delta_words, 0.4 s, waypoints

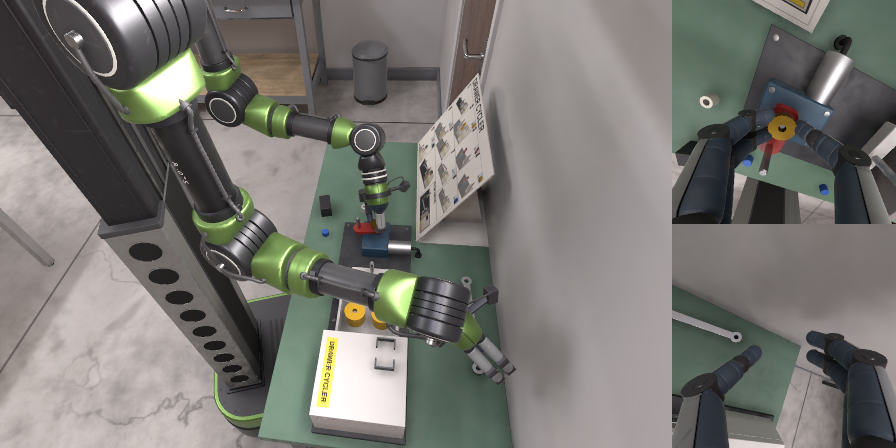R 211 705 275, 59 78 -22, 28 -45 -85, 48, tips 0 -33 145, 12 32 147, -12 32 147. L 41 821 687, 0 100 2, 19 2 -98, 20, tips 0 19 145, 12 -18 146, -12 -18 146. Base. Camera 901, -6 76 64, 100 8 0

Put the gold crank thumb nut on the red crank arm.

R right 0 open 1t500500500i500500500m500500500 L left 2 down 1 tipnear 1 cw 59 close 15t500485495i500513495m500513495 B500500500
